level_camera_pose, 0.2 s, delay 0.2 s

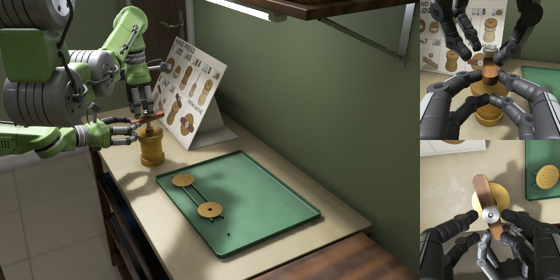R -220 506 1141, 0 100 0, 38 0 -92, 31, tips 18 -23 146, 18 24 146, -18 23 147, -18 -23 147. L -244 552 1115, 77 19 61, 62 0 -78, 16, tips 18 16 146, 18 -16 146, -18 -6 142, -18 5 142. Base. Camera 683, -2 47 88, 100 3 0
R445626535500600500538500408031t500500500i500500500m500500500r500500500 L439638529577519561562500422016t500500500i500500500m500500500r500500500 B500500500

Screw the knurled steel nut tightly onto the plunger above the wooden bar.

R448626533500600500595500470031 L439638529577520561562500422001t500482492i501526488m500514493r500487493
